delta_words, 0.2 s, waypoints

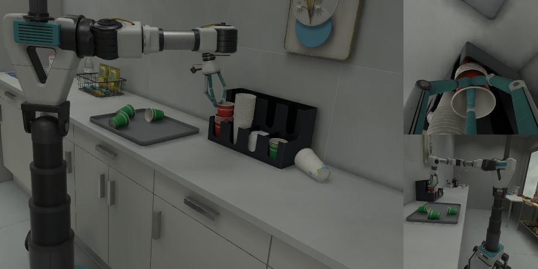R 101 418 1730, 25 97 -4, 68 -14 72, 0, tips 0 -5 199, 6 3 198, -6 4 199. Base. Camera 1486, 2 31 95, 100 -8 0

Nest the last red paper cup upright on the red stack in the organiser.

R down 27 tipaway 0t500503499i497498499m504497498 B500500500
